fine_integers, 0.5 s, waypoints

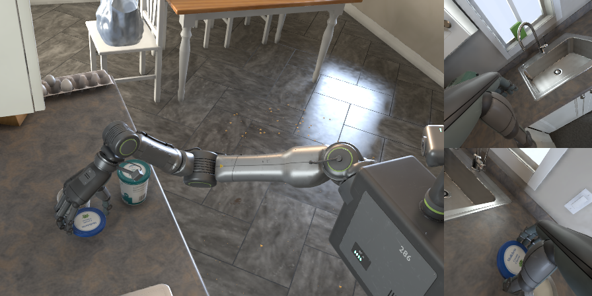R 759 -423 73, 1 0 -100, 96 30 1, 93, tips 18 1 148, 25 112 149, 5 112 149, -15 106 145, -32 104 131. L 442 406 328, 0 0 -100, -100 0 0, 114, tips 18 13 147, 25 -124 148, 5 -124 149, -15 -125 145, -33 -123 122. Camera 869 430 1073, -37 -66 -65, -91 39 12
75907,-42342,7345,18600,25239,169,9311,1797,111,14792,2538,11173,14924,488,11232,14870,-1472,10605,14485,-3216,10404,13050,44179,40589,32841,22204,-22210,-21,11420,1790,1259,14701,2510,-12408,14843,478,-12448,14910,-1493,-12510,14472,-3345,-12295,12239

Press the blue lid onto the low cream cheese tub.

77058,-53177,11338,15973,26907,224,7882,1881,1818,14863,2427,10324,15004,534,10618,14867,-1476,10584,14485,-3323,10823,12874,44186,40541,32849,22210,-22215,-20,11420,1790,1258,14702,2510,-12407,14843,478,-12448,14911,-1494,-12510,14472,-3345,-12294,12240
